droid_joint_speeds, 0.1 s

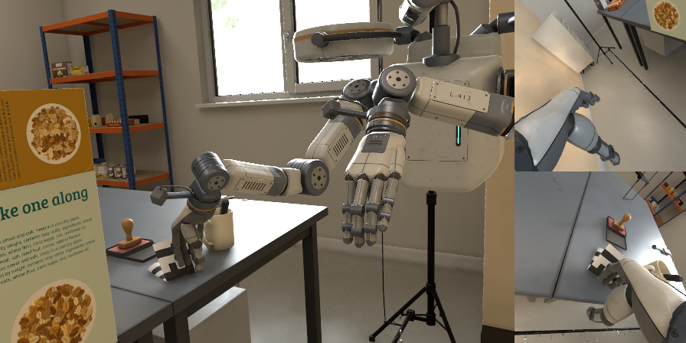R joints 48 12 13 57 -37 -105 82, 494 -412 793, 1 7 -100, -34 -94 -7, 51, tips 15 14 125, 21 79 125, 5 80 125, -12 80 122, -27 82 110. L joints 77 13 -68 87 42 -93 64, 531 -16 931, 0 0 -100, -100 0 0, 96, tips 15 12 123, 21 -106 124, 4 -106 125, -13 -107 122, -28 -104 102. Torso joints 502. Camera 1153 202 1136, -82 -54 -17, -54 84 -7

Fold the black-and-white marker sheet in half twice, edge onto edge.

[-0.42, 0.04, -0.20, 0.71, 0.21, -0.38, -0.03, 0.47, 0.000, 0.000, 0.000, 0.000, 0.000, 0.000, 0.000, 0.000, 0.000, 0.000, 0.000, 0.000, 0.000, 0.000, 0.000, -0.01, 0.00, -0.01, -0.01, -0.01, 0.01, 0.00, 0.00, 0.000, 0.000, 0.000, 0.000, 0.000, 0.000, 0.000, 0.000, 0.000, 0.000, 0.000, 0.000, 0.000, 0.000, 0.000, 0.004]
